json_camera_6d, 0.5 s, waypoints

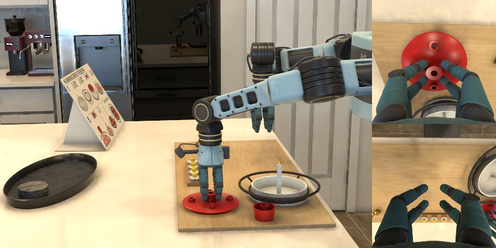R 231 6 1688, 2 97 23, 5 23 -97, 22, tips 19 -19 131, 19 19 131, -19 19 131, -19 -19 131. L 65 179 1448, 2 97 24, -5 -24 97, 24, tips 19 20 131, 19 -20 131, -19 -20 131, -19 20 131. Base. Camera 567, -2 -97 -24
{"right": {"position": [0.231, 0.006, 1.688], "rotation": [0.999, -0.032, 0.044, 0.050, 0.233, -0.971], "gripper": 0.022, "thumb": [0.019, -0.019, 0.131], "index": [0.019, 0.019, 0.131], "middle": [-0.019, 0.019, 0.131], "ring": [-0.019, -0.019, 0.131]}, "left": {"position": [0.065, 0.179, 1.448], "rotation": [-0.999, 0.031, -0.041, -0.048, -0.239, 0.970], "gripper": 0.024, "thumb": [0.019, 0.020, 0.131], "index": [0.019, -0.020, 0.131], "middle": [-0.019, -0.020, 0.131], "ring": [-0.019, 0.020, 0.131]}, "base": [0.000, 0.000, 0.000]}

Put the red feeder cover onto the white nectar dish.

{"right": {"position": [0.231, 0.006, 1.688], "rotation": [0.999, -0.032, 0.044, 0.050, 0.234, -0.971], "gripper": 0.022, "thumb": [0.019, -0.018, 0.131], "index": [0.019, 0.018, 0.131], "middle": [-0.019, 0.019, 0.131], "ring": [-0.019, -0.019, 0.131]}, "left": {"position": [0.065, 0.182, 1.448], "rotation": [-0.999, 0.030, -0.042, -0.048, -0.239, 0.970], "gripper": 0.009, "thumb": [0.019, 0.013, 0.131], "index": [0.019, -0.011, 0.131], "middle": [-0.019, -0.011, 0.131], "ring": [-0.019, 0.011, 0.131]}, "base": [0.000, 0.000, 0.000]}
